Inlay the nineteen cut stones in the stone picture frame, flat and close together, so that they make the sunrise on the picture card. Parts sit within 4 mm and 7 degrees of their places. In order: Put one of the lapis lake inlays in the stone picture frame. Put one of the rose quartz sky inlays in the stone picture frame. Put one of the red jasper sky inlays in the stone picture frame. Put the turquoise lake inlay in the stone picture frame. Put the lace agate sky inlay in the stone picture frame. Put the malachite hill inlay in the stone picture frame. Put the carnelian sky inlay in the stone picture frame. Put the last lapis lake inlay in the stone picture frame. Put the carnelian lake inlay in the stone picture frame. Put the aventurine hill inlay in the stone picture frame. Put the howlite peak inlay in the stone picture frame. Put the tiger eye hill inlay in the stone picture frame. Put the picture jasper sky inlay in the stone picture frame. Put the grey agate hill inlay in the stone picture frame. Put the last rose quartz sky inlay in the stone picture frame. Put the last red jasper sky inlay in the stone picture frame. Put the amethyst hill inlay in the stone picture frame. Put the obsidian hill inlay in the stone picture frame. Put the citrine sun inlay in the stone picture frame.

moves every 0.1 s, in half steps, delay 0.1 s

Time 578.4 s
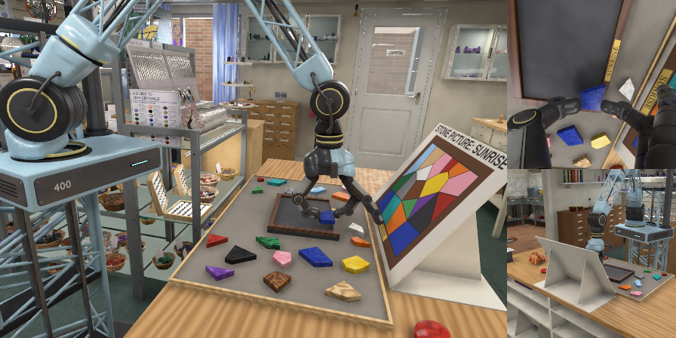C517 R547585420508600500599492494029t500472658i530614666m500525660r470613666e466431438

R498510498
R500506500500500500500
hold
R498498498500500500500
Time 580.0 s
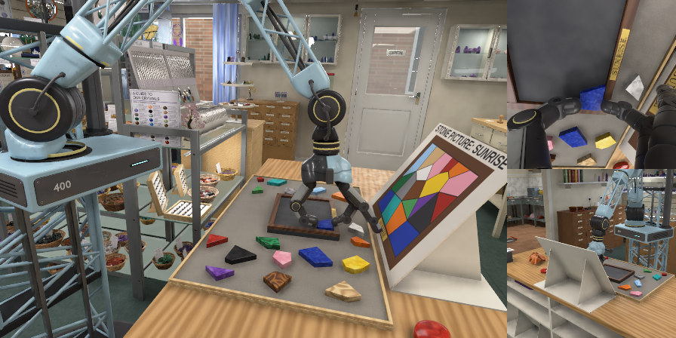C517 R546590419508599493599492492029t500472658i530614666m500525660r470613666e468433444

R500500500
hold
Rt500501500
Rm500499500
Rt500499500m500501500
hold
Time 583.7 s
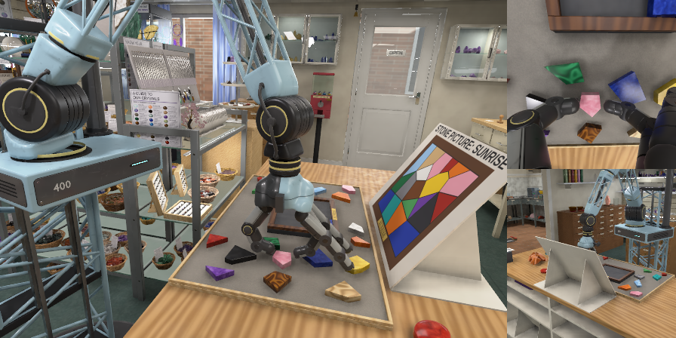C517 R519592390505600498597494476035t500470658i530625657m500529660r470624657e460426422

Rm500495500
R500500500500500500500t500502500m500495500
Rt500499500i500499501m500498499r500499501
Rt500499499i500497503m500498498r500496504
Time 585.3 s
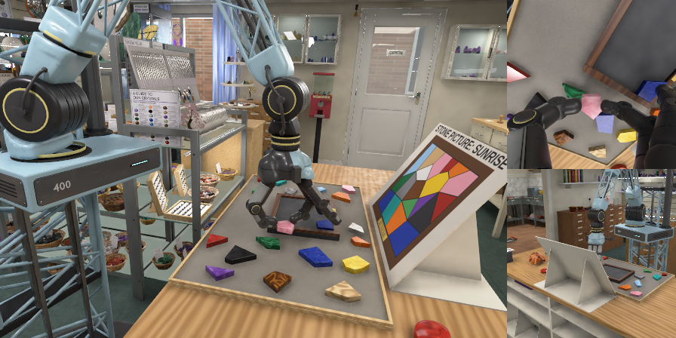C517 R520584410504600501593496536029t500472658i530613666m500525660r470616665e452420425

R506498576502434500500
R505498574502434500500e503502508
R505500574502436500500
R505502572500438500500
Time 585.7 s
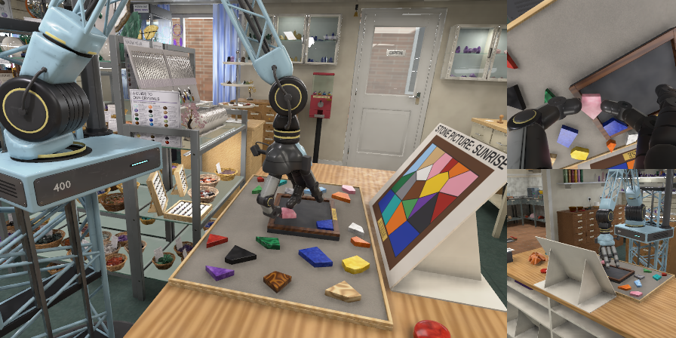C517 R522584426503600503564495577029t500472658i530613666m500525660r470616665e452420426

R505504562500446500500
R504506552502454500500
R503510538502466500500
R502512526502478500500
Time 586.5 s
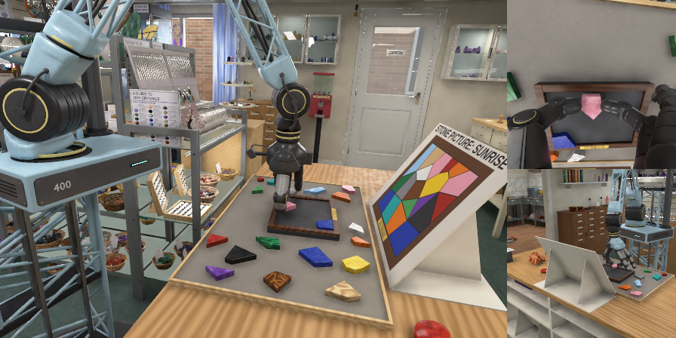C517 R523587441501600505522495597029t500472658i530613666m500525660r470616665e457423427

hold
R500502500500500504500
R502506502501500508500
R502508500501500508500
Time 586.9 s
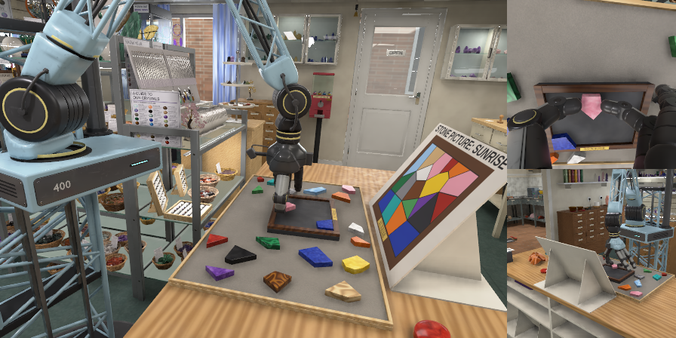C517 R523588441499600505522495597029t500472658i530613666m500525660r470616665e457424427

R500508500
R498508500
R498506500
hold
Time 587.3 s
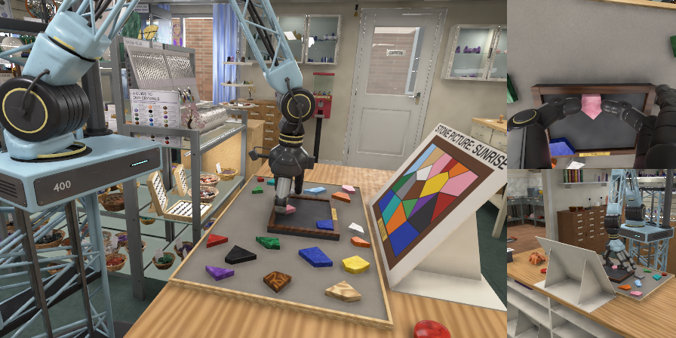C517 R523589441496600506523495597029t500472658i530613666m500525660r470616665e460425426

R498500500
hold
hold
hold
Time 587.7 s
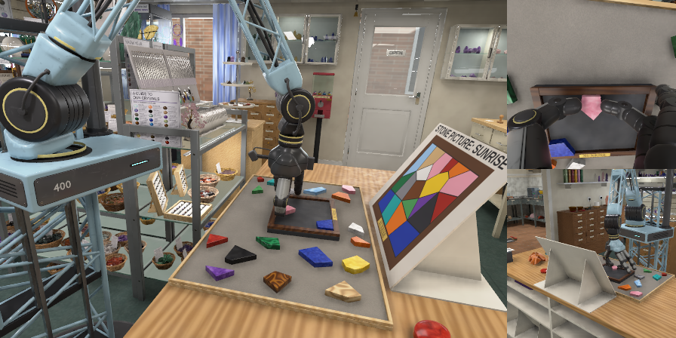C517 R523590441497600506523495597029t500472658i530613666m500525660r470616665e460426426

Rt500501500m500499500r500501499
Rt500499500m500499500r500501500
Rm500501500
Rr500501499
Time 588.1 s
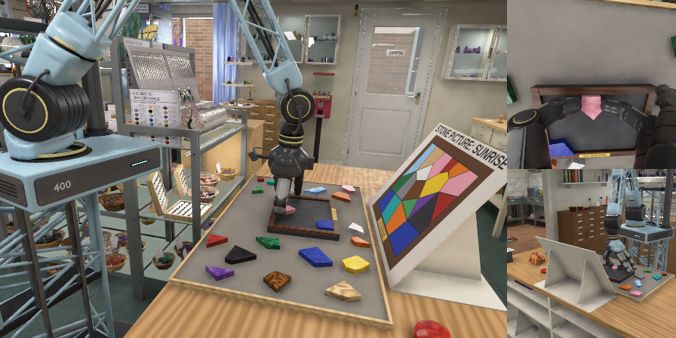C517 R523590441497600506523495597029t500472658i530613666m500525660r470615665e460426426

Rt500498500i500502499m500503500r500502498
Rt500498500i500507495m500503500r500505496
Ri500509494r500507494
Ri500508494r500507495
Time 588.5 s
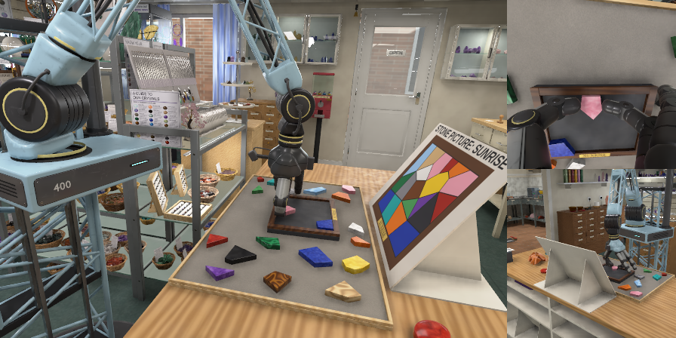C517 R523590441497600506523495597034t500470658i530617663m500527660r470618662e460425426

Ri500505496
Rr500502498
Ri500502498
Rr500502498
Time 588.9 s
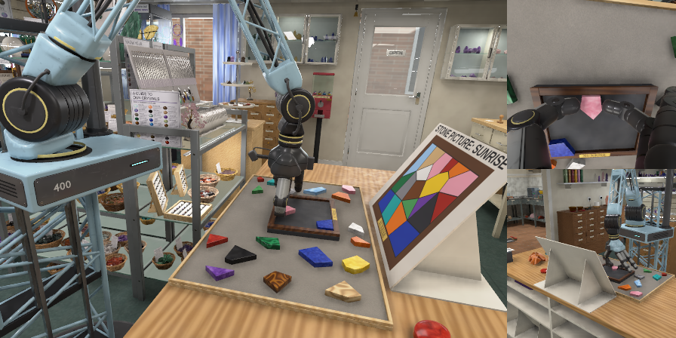C517 R523590441497600506523495597035t500470658i530623658m500528660r470622659e460425426

Rr500505496
R498496502500502500500t500504500m500496500r500504496
R498488506500504500500t500505500m500495500
R494484525500510500500m500495500r500501499
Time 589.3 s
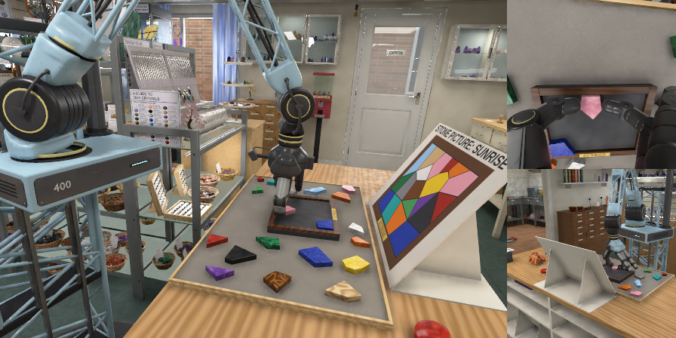C517 R523589442497600506523495597032t500471658i530622660m500526660r470624657e460425427

R490486549500522498500t500503500m500496500
R483490573498532498500t500503500
R481492592498538498500t500499500i500502498m500498499r500498501
R479496600498542500500t500499500i500503497m500499500r500499500
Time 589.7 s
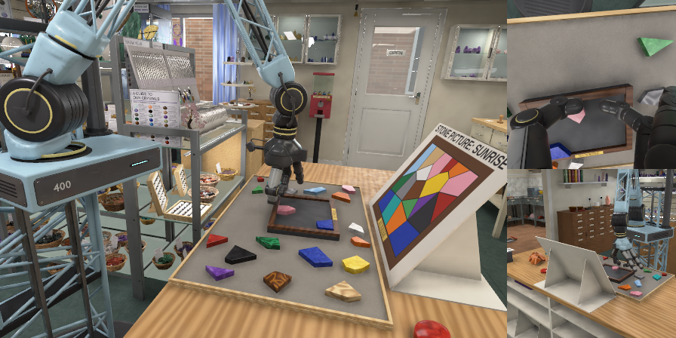C517 R520586454499600505541496591023t500475658i530622660m500522660r470625657e456423433

R479498600498544500500t500499500
R479500598498542498500t500501499i500502498m500498499r500499502
R479500596498540498500t500502500i500505496m500501500r500500501e474502578
R479500596498540498500t500502500m500501500r500501500e474506578
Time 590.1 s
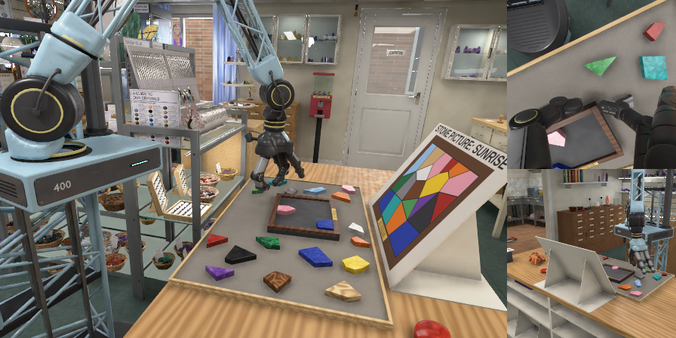C517 R516586475501600504567497574023t500474658i530621660m500520660r470625657e452423449

R479500598498542500500i500503497e473508576
R479502598498542500500e473510576
R479504596498542500500e473514576
R480506590500538498500e475516570
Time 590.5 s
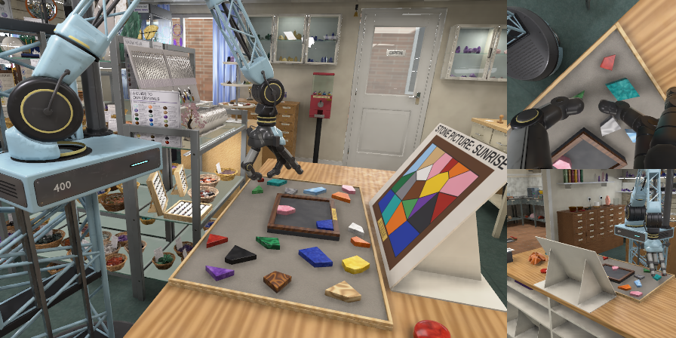C517 R512586495502600502587498549022t500476658i530624657m500521660r470625657e447425466

R484510577500532498500
R488516557500524500500
R491520537500516500500
R495518518500508500500
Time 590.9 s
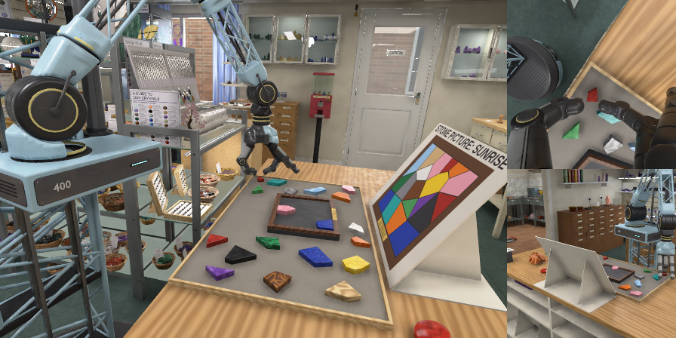C517 R509589510502600500596498529022t500476658i530624657m500521660r470625657e443428479

R498510506
R500506500
hold
hold
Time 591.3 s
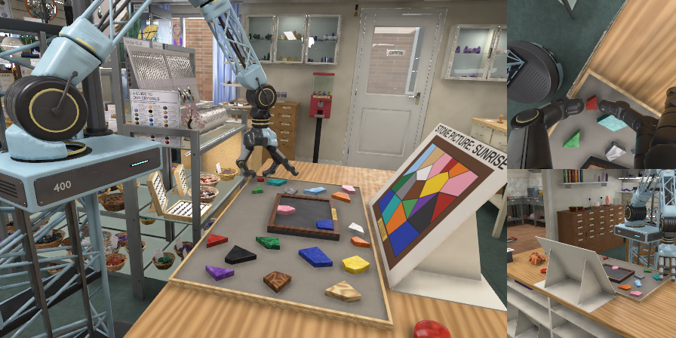C517 R509592512502600500596498526022t500476658i530624657m500521660r470625657e443430482

hold
R502504500500498500500t500503500m500497500
R504510500500496500500t500505500m500495500
hold
Rt500504500m500495500
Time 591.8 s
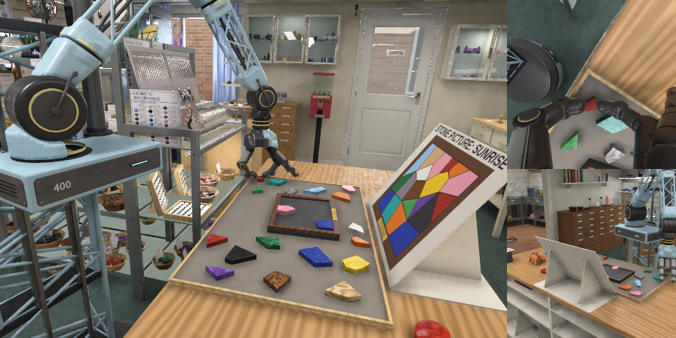C517 R509593512502600500596498528016t500479658i530624657m500518660r470625657e444431482

Rt500503500m500495500
Rt500503500m500495500
Rt500500499i500498502m500498499r500498502
Ri500494505m500498498r500496504
Ri500493506r500495504
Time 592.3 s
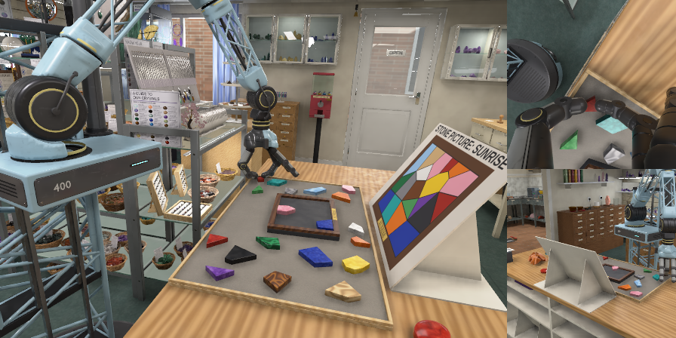C517 R509593512502600500596498528011t500481659i530624657m500516661r470625657e444431482

R500500500t500503499i500494505m500497499r500496504
R500498500i500494504r500496503
R500490500r500495504
R502478496500504500500
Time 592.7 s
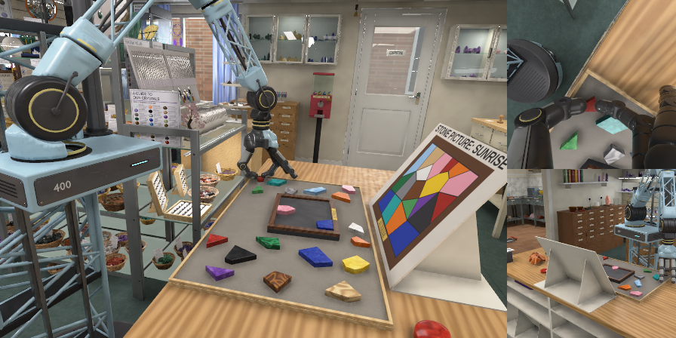C517 R509593512502600500596498528012t500481658i530616664m500516661r470619662e445431482

R505470480500518500500
R509468463500534500500
R514474445500550500500
R517482431500564500500
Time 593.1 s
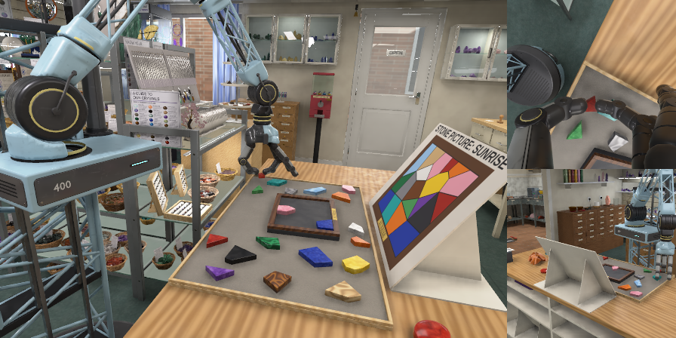C517 R510587508502600500599498516011t500481658i530614665m500516661r470615665e442428480

R520490422500570500500t500502499i500499501m500496498r500499501
R522494420500572500500
R522496420500574500500e500502504
R520498420498574500500r500502499
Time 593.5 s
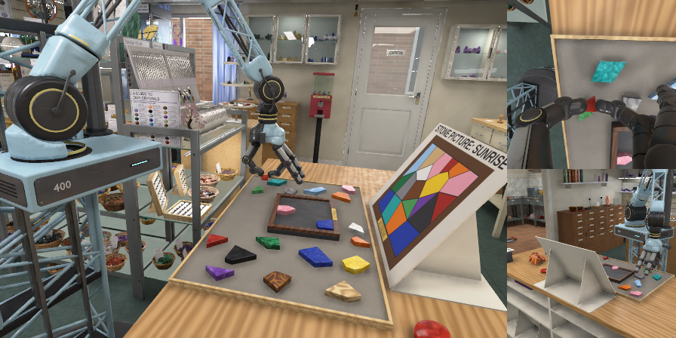C517 R514585492502600500594498466011t500481658i530613666m500516661r470615665e441426477

R520498420498574500500
R520498420498572500500r500503498
R522498420498572500500
R522500420498572500500
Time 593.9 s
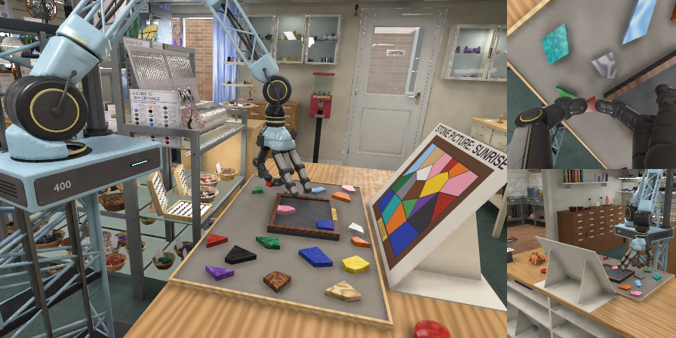C517 R519584475501600498562498421011t500481658i530613666m500516661r470615665e442427478

R522502422500572498500
R521502424500568498500
R515502433498560500500
R514502445498550500500e517518511
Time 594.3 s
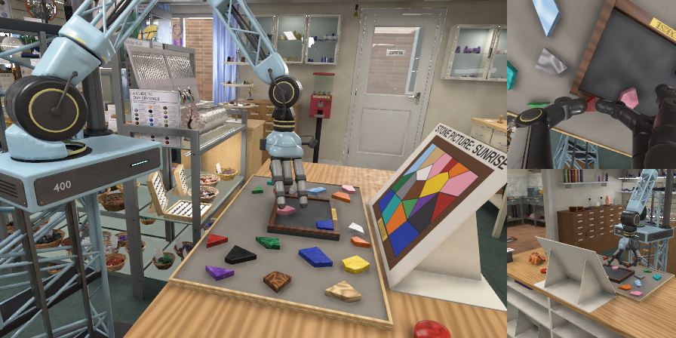C517 R523584458501600498513498401011t500481658i530613666m500516661r470618663e446430478

R511502459500538500500e515516509
R508504469500526500500
R505506482498516500500
R501506492
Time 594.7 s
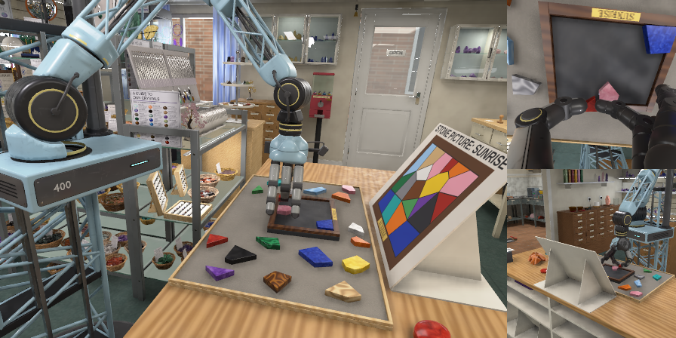C517 R525585449499600498482498402011t500481658i530613666m500516661r470618663e450433479

R500504498
R500502498500500498500
hold
hold
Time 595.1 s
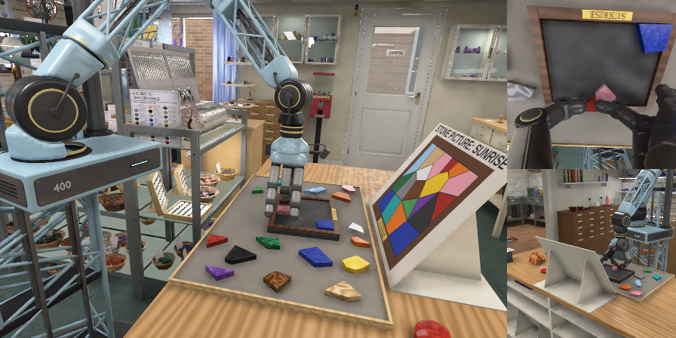C517 R526586448500600497479497402011t500481658i530613666m500516661r470618663e451434480

R500502500500502498500
R500504500
R500508500500502498500
R500512498
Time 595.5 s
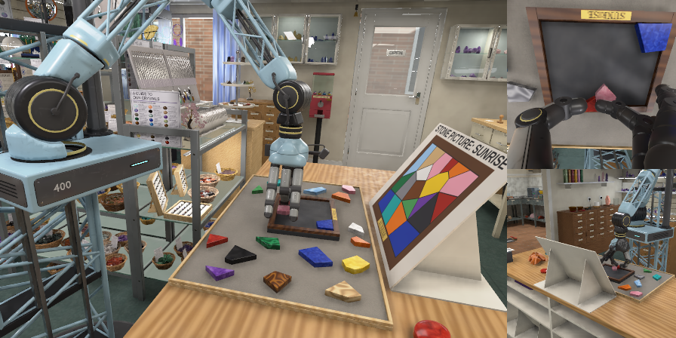C517 R526587448501600497478497402011t500481658i530613666m500516661r470618663e451434480

R498510498
R498506498
R498502498
hold
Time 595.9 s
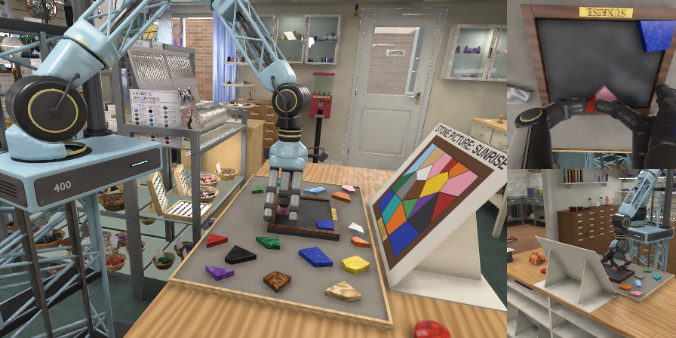C517 R525589447501600497478497403011t500481658i530613666m500516661r470618663e452434480

hold
Rt500501500
Rm500499499
Rt500499500m500501500
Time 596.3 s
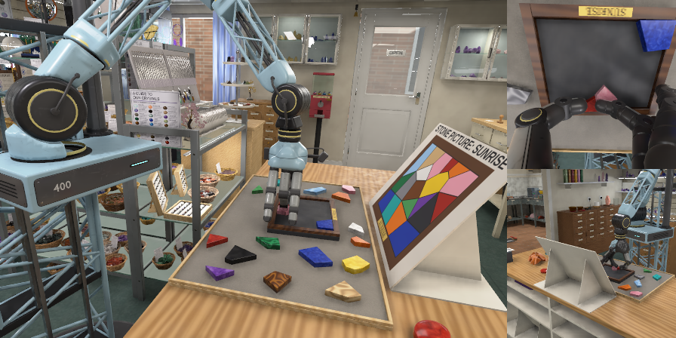C517 R525589447501600497478497403011t500481658i530613666m500516661r470618663e452434479

hold
Rm500502500
Rt500497500i500505496m500504500r500503497
Rt500498500i500508494r500505496
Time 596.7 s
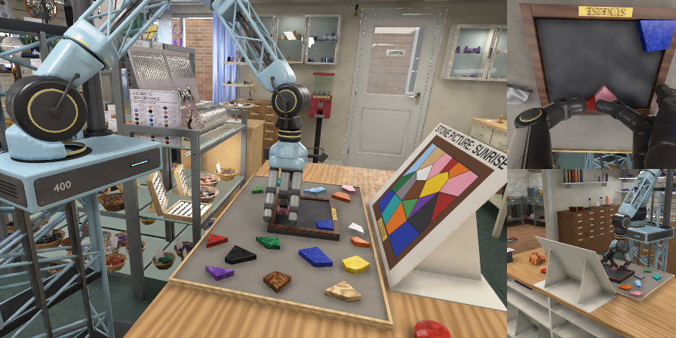C517 R525589447501600497478497403013t500480658i530613666m500517661r470618663e452434479

Ri500509493r500505495
Rt500500499i500507495r500504496
Ri500504496m500500499
Ri500502498
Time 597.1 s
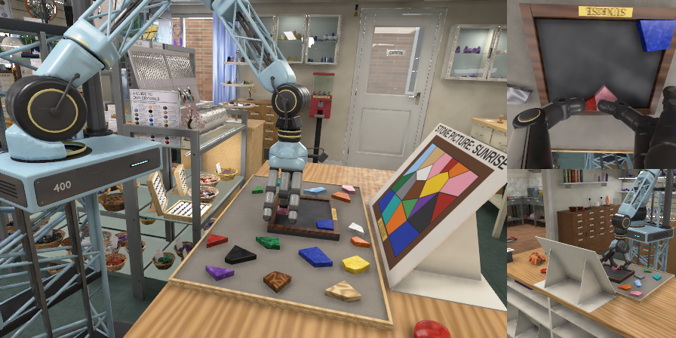C517 R525589447501600497478497403018t500479658i530622659m500520661r470622659e452434479

Rr500501499
hold
Rt500498500i500503497m500502500
R498492502500498500500t500494500i500503497m500505500
R499484508500494500500t500491500i500503497m500508500
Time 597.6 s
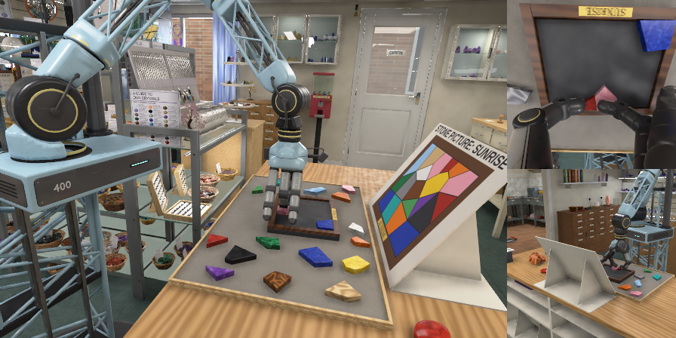C517 R525589447501600497478497403018t500478658i530620662m500520660r470624657e452434479

R498484528500484500500t500489500i500503497m500510500
R498488548500472500500t500491500i500506494m500509500
R497492570498458500500
R496494585498450500500
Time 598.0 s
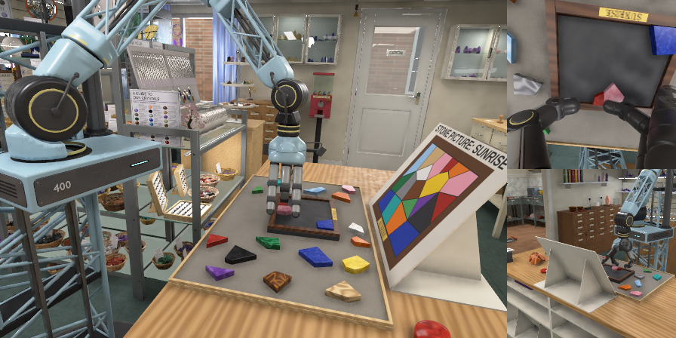C517 R525586453502600497490497401038t500468658i530618663m500530660r470624657e448432480

R495496593498446502500
R495498593498444502500
R495500595500444500500
R493502595500444500500
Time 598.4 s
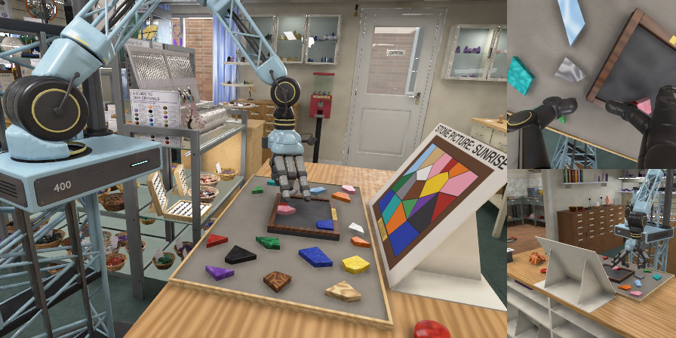C517 R525585472502600496529495404044t500465658i530619662m500533660r470624657e444432484

R493504593500446500500e488506523
R495506591500448500500
R496508579500454500500
R497512562500464500500
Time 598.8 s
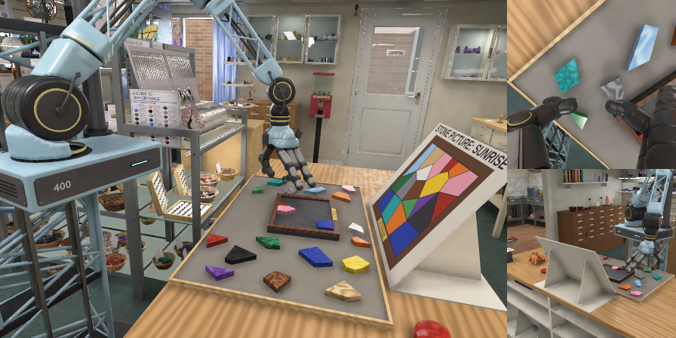C517 R523586492504600496565495424044t500465658i530619662m500533660r470624657e441433488

R497518542500476500500
R498524526500486500500
R499520510502494500500
R500512502502498500500
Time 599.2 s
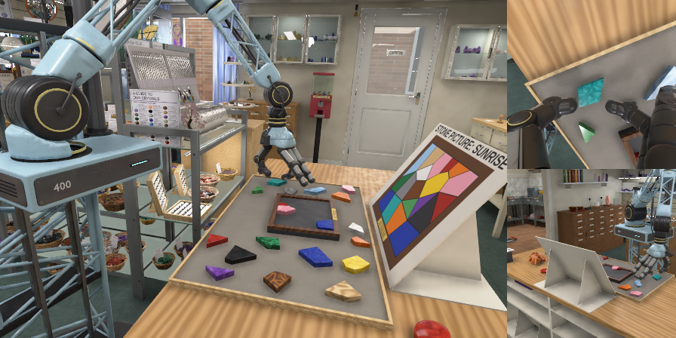C517 R523590502504600496579494439044t500465658i530619662m500533660r470624657e442436491

hold
hold
hold
hold
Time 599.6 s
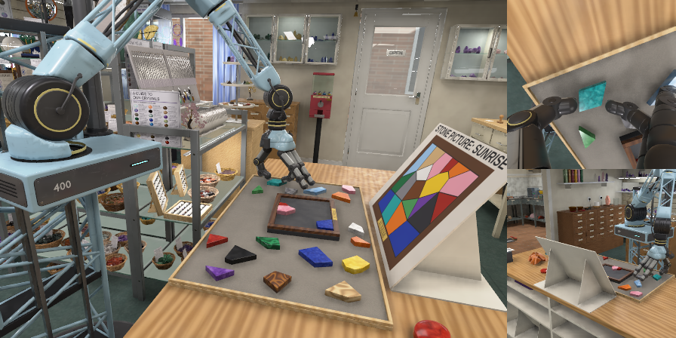C517 R523591503504600497579495439044t500465658i530619662m500533660r470624657e443436491

hold
R500506500t500499500m500498500
R500512498t500503500m500495500
R500510498t500506500
Rt500507500m500495500
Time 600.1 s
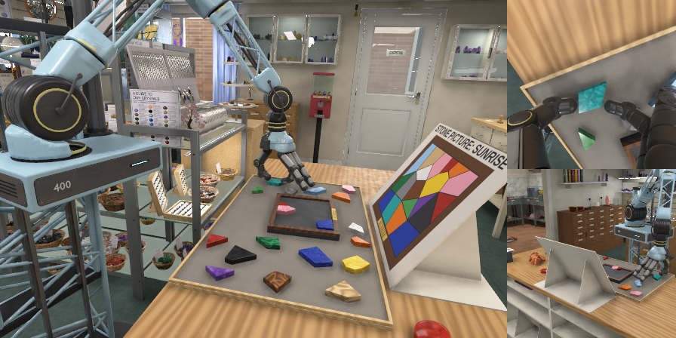C517 R523593502504600497579495439041t500466658i530619662m500530660r470624657e444437492

Rm500495500
Rt500498500m500495500
Rt500499500i500505495m500498499r500499501
Rt500500499i500503497r500497503
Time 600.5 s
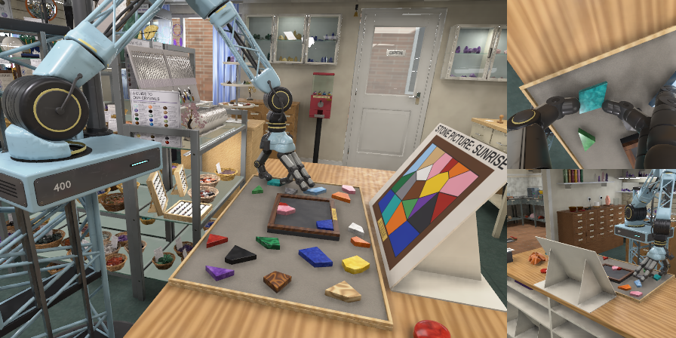C517 R523593502504600497579495439034t500469658i530619662m500526660r470624657e444437492

Rt500503499i500501499m500498499r500496504
Ri500501499r500495505
R500498500r500493506
R500490500t500502500i500502498r500495504
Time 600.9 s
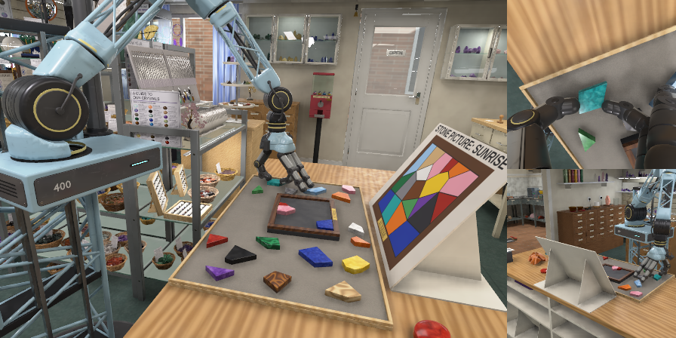C517 R523593502504600497579495439034t500469658i530616665m500527660r470620661e444437492

R502480496r500499501
R506470477500496498500r500499500
R515466455500490500500
R525472428500486500500
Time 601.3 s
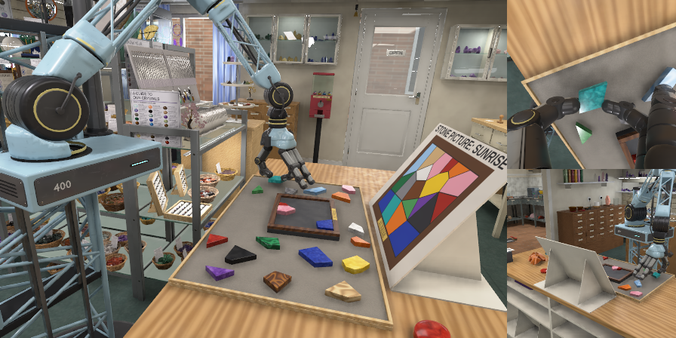C517 R524588500505600497581494441034t500470658i530613667m500527660r470616664e443435490

R533482407500482500500i500505496r500498502
R535488397500478500500
R536492395500478500500
R538494393500478500500r500499500
